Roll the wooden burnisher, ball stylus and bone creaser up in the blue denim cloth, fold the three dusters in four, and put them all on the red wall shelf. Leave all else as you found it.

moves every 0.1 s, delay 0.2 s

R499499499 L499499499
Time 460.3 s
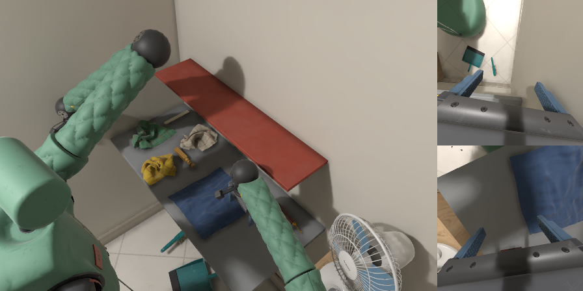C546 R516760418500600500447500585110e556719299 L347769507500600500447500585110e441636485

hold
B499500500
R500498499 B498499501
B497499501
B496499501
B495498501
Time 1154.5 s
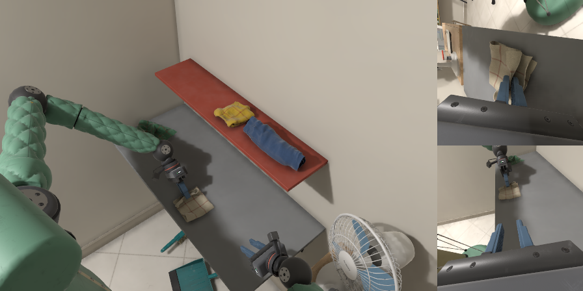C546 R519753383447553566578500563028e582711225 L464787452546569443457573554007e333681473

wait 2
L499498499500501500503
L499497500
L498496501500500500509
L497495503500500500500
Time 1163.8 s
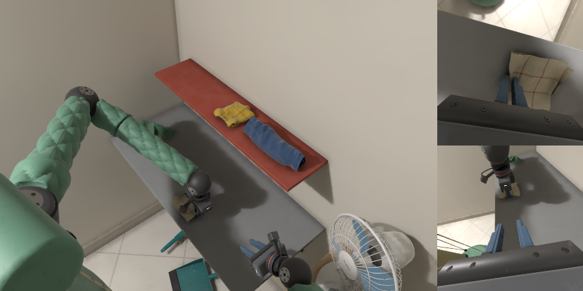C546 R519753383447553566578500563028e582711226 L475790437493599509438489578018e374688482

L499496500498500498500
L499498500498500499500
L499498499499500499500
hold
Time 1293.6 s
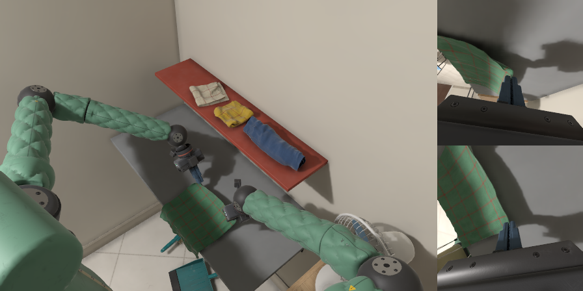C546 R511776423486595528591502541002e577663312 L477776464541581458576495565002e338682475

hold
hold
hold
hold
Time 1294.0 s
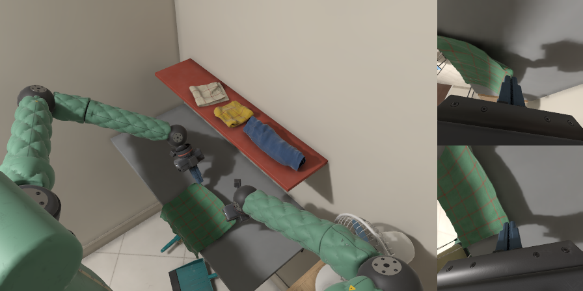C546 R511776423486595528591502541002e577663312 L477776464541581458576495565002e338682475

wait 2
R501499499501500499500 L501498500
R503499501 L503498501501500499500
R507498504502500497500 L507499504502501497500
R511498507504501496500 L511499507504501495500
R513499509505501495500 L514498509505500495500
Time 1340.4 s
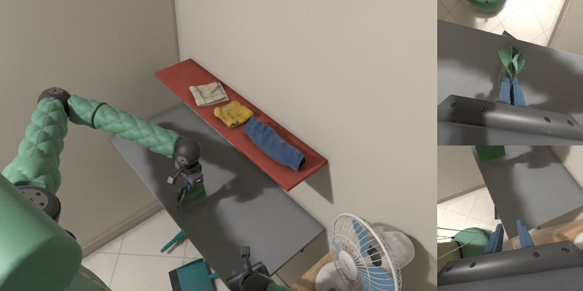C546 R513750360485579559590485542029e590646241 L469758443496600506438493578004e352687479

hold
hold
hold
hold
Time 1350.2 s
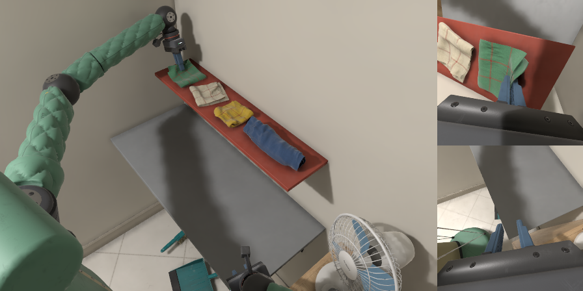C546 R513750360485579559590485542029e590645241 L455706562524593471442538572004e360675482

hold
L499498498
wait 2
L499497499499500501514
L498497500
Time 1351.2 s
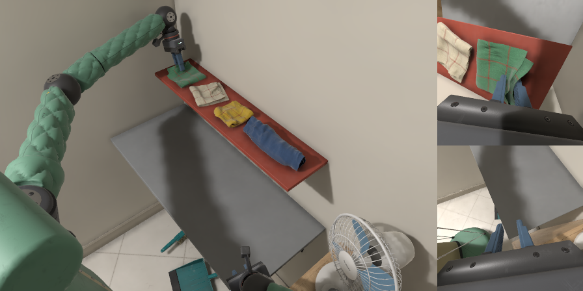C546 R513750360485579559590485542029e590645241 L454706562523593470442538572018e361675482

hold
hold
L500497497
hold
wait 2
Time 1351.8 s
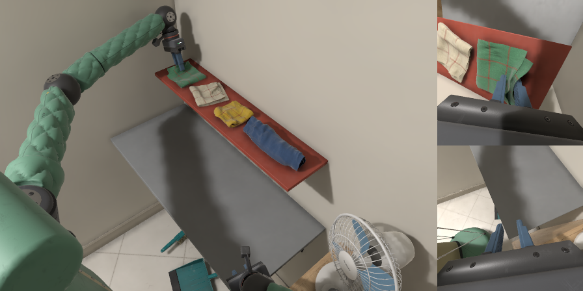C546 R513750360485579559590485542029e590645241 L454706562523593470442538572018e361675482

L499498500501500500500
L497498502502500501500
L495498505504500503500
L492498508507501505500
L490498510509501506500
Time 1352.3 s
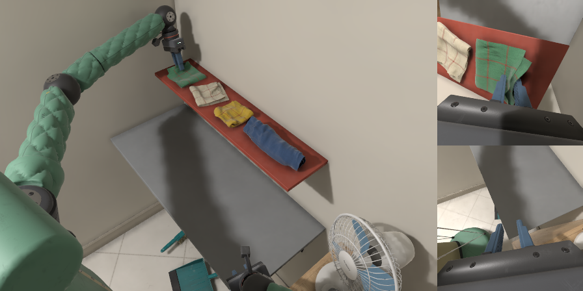C546 R513750360485579559590485542029e590645241 L453706563522593472441536572018e361675482

L489498511509500506500
L489497511509500506500
L490495509509500506500
L493491505507500505500
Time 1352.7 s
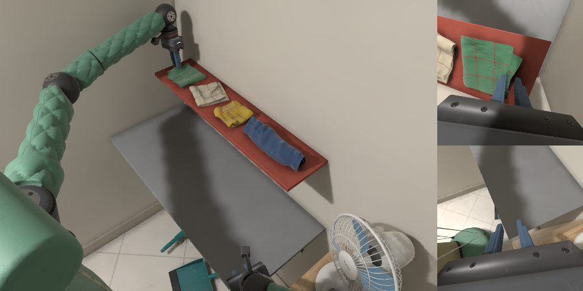C546 R513750360485579559590485542029e590645241 L449706568514598483439522576018e360673482

L495487500506500505500
L497486496505500504500
L499486492504500503500
L501487490503500503500
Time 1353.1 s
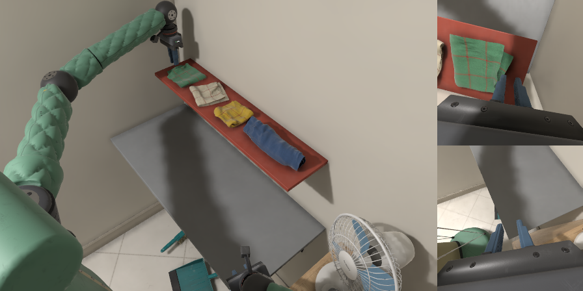C546 R513750360485579559590485542029e590645241 L447703570506600492438510578018e359672482

L503487489504500503500
L503489489504500503500
L502490490503500502500
L501493492
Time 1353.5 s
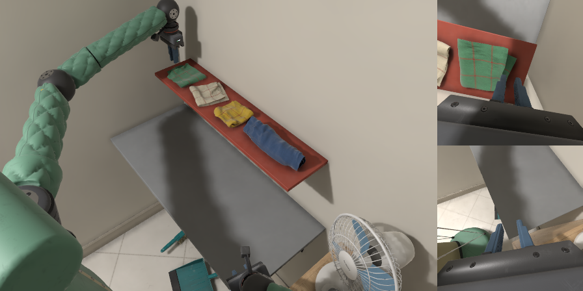C546 R513750360485579559590485542029e590645241 L447698567502600498438503578018e357671482

L500495495501500501500
hold
hold
hold
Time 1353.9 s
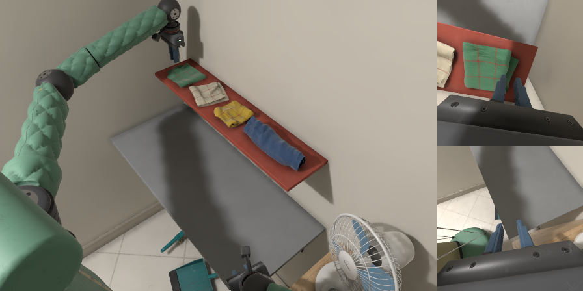C546 R513750360485579559590485542029e590645241 L448696565500600500438499578018e356670481

L499497497501500499500
L498497496502500497503
L496496493504500494500
L494496491506500492500
L492495489508499489500
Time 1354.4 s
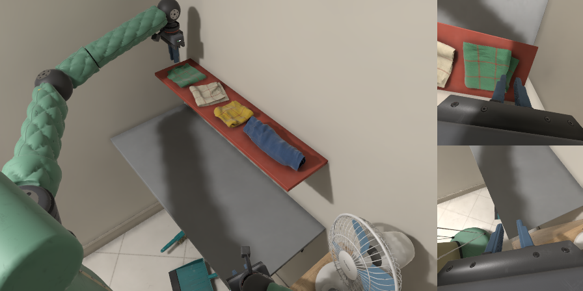C546 R513750360485579559590485542029e590645241 L448696565501600502438500578018e355670481

L492495489508499488500
L492495488509500488500
L493495488509500488504
L493495487509500487500
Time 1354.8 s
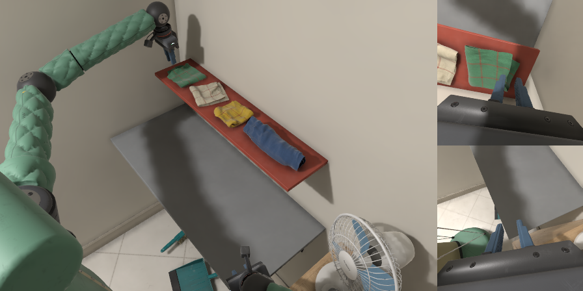C546 R513750360485579559590485542029e590645241 L445695561515598512437500578021e340670477

L492496487509500487500
L491497486509500488500
L490498485509500488500
L491499485509500488500
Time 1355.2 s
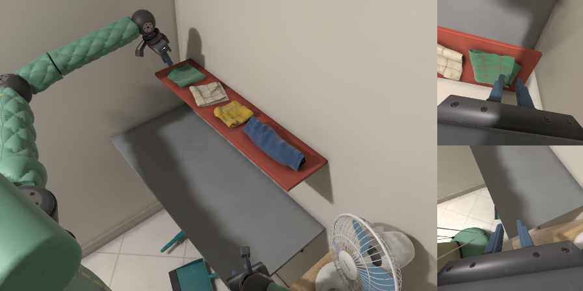C546 R513750360485579559590485542029e590645241 L442694556531592525437500578025e324667470

L491499485509500488504
L491499484509500488500
L490499484509500488505
L491498485508501489500
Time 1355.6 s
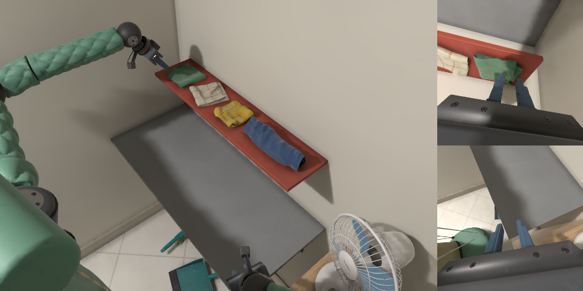C546 R513750360485579559590485542029e590645241 L439694551546581537437500577025e308662460

L492498487507501490500e483496486
L494498491505500493500
L497498494503500496500
L499499496
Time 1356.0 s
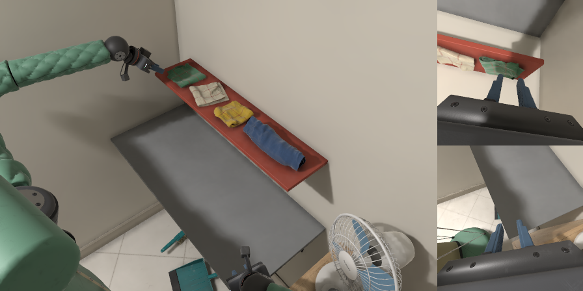C546 R513750360485579559590485542029e590645241 L435694545557568546437500578030e297657451

hold
hold
hold
L499499498501500499500
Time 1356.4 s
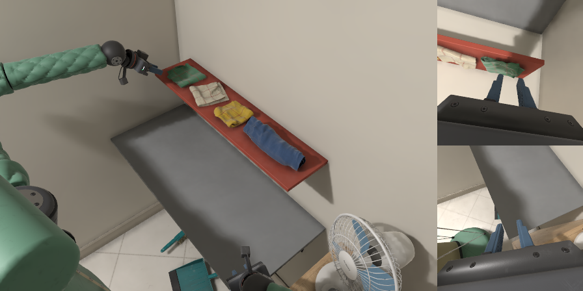C546 R513750360485579559590485542029e590645241 L434695544560564548437500578030e295657449

L498501499
L497505500502500498500
L497509501503500497500
L497511501504500496500
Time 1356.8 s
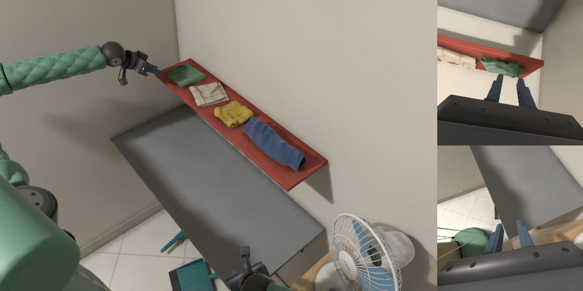C546 R513750360485579559590485542029e590645241 L434695544560563548437500578030e294657448

L496512501504500495500
L496512502504500495500
L496511501503500496500
L497506500502500497500
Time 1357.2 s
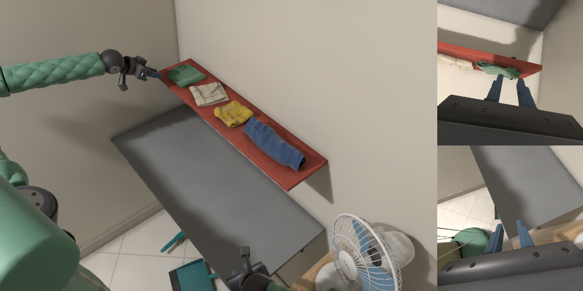C546 R513750360485579559590485542029e590645241 L433700545564558551437500578030e293656447

L498503499502500498500
L499500499
hold
hold
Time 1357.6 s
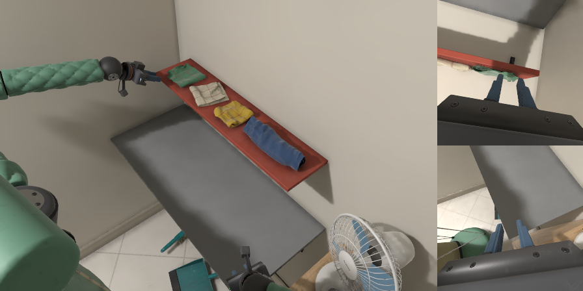C546 R513750360485579559590485542029e590645241 L432704546566553553437500578030e292655446

hold
L498498496499500501500
R500499499500500500512 L496497492498500503514
L491496484496500506500
R499498498500500500525 L487496476493500508528
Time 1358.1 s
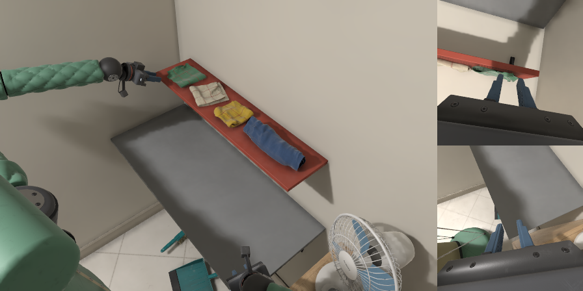C546 R513750360485579559590485542029e590645241 L431704546566553553437500578030e292655446

L484497470491500510500e494498494
R500498498500500500513 L483497468491500512512
R500498499 L486500466490500513500
R500498499500500500513 L489503465490500513512
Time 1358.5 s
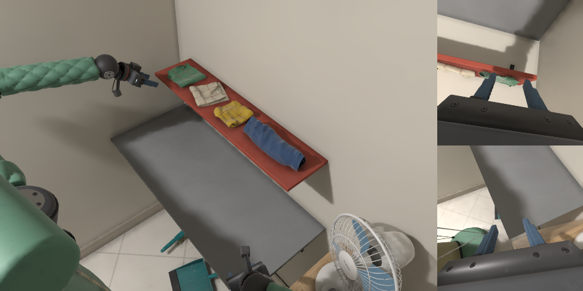C546 R513749360485579559590486542054e590645241 L426704537559565548437500578058e288653442

L491504464490500513500
R500498499501500500512 L493506462489500513512
L493506462490500513500
R499498498500500500513 L493506462490501513511
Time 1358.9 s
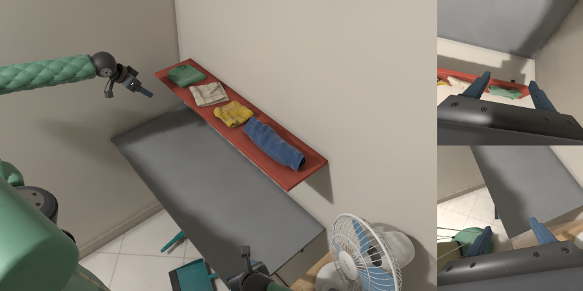C546 R513749360485579559590486542080e590644241 L422705523546580538437500578082e287651440

L493504465491500512500
R499498499 L495503470492500510500
L496503477494500507500
L497501486496500504500
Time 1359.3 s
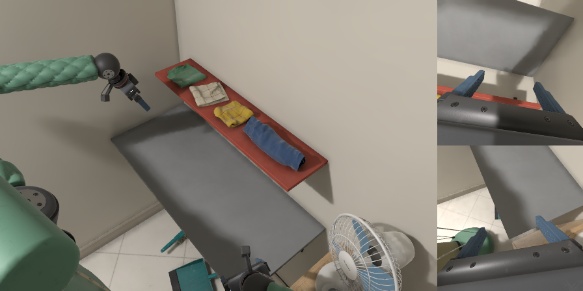C546 R513749360485579559590485542105e590644241 L419708508531592525437500578105e288649441

L498499494498500502500
L500498497
hold
hold
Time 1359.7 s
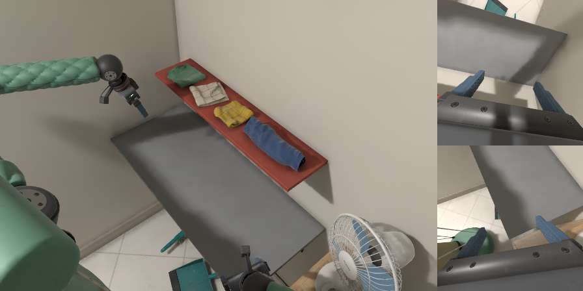C546 R513749360485579559590486542105e590644241 L418709502524595519437500578105e289649442

hold
hold
hold
hold
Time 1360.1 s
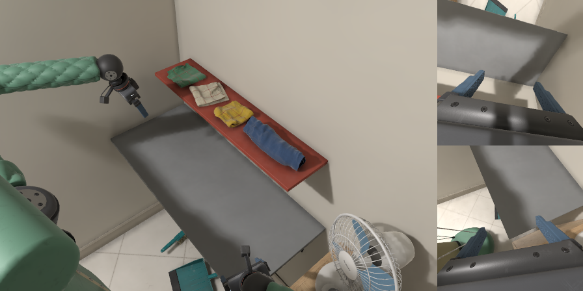C546 R513749360485579559590486542105e590644241 L418709502524595519437500578105e289649442

hold
hold
hold
hold
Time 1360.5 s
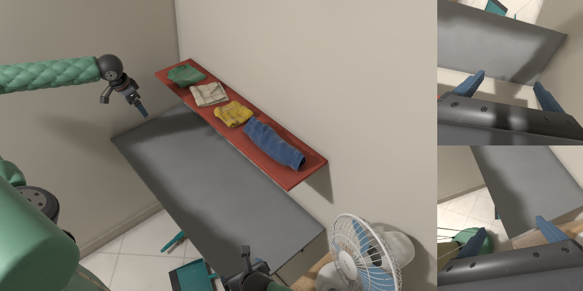C546 R513749360485579559590486542105e590644241 L418709502524595519437500578105e289649442

done
